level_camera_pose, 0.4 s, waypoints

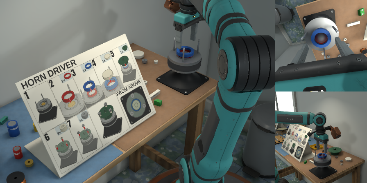R 184 642 1240, 0 100 0, -69 0 -73, 80. Base. Camera 818, 0 58 82, 100 0 0
R546661560500600500431500427080 B500500500

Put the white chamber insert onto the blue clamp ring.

R541652565500600500425500434077 B500499500
